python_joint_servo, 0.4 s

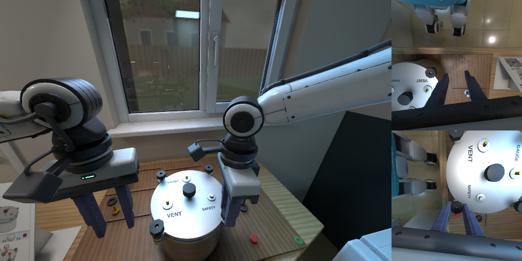R joints 141 24 -127 114 131 -66 158, 374 -107 186, 0 0 -100, 100 -5 0, 33. L joints 109 42 -82 119 -68 101 -85, 348 147 218, 0 0 -100, -25 97 0, 44. Torso joints 360. Base. Camera 162 -8 513, 91 -7 -41, -8 -100 0
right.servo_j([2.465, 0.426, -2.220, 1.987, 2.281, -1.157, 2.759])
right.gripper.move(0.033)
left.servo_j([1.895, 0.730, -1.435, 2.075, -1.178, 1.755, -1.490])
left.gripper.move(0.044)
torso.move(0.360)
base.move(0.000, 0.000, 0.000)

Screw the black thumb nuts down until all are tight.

right.servo_j([2.465, 0.425, -2.222, 1.985, 2.282, -1.157, 2.765])
right.gripper.move(0.044)
